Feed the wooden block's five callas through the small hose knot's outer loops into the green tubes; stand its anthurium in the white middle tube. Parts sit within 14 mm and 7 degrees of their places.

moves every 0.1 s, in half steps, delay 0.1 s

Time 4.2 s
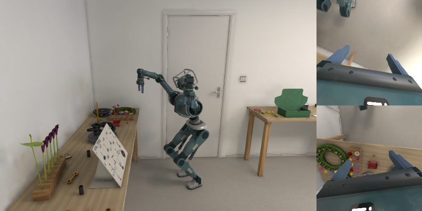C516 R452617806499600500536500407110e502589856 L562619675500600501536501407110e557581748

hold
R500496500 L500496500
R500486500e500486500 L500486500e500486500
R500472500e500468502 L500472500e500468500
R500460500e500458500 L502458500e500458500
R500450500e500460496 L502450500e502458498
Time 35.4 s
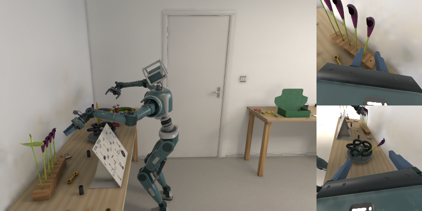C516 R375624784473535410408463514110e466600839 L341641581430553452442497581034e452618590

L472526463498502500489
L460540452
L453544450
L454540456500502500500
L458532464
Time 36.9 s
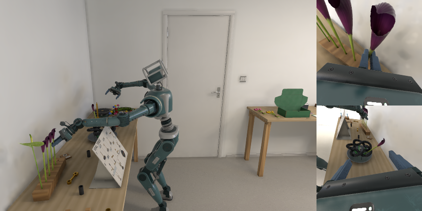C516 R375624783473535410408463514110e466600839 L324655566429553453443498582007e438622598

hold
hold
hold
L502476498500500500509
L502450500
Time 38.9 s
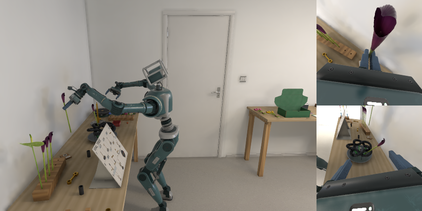C516 R375624783473535410408463514110e466600839 L326608623433565464453500588006e425605611

L499482606504506492500e471472552
L501492606504506492500
L499500608506508492500
L499512606506508492500
L499522604506508492500
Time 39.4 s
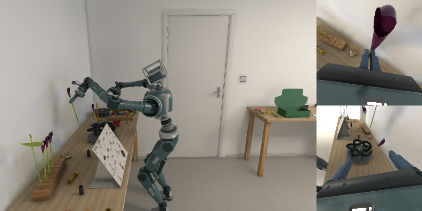C516 R375624783473535410408463514110e466600839 L326606653436572472460500592006e416599626

L499534602506508492500
L499544598506508492500
L501556590506508492500
L500560580504508494500e486516537
L499554560504506496500
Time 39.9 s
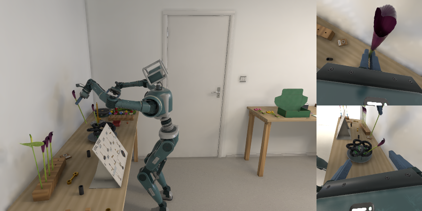C516 R375624783473535410408463514110e466600839 L327618680441578480467499594006e410601641

L500542540504504496500
L501522520
L500506506
L500500500
hold
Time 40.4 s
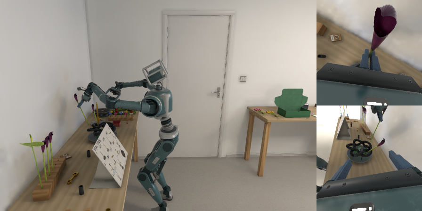C516 R375623783473535410408463514110e466600839 L327625688442580483469498595006e408604645

L500504498
L502526498502500494500
L502550496503500488500
L500564496505500484500
L498568498507500482500
L498560500507500484500
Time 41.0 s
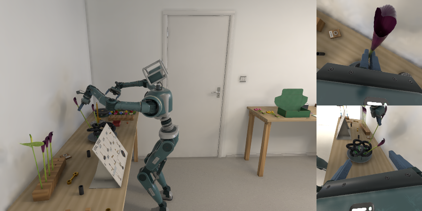C516 R375624783473535410408463514110e466600839 L327635687449584485469498595006e408608645

L502550502505502488500
L504538502504502492500
L504528502502500494500
L508522504
L512522505
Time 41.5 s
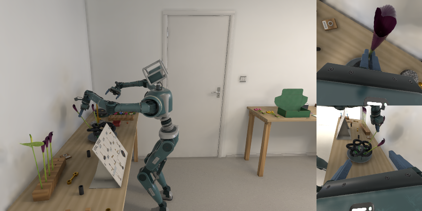C516 R375623783473535410408463514110e466600839 L327648687458590489469498595006e407614646

L514526505
L516532505
L518538507
L520540509
L518538507
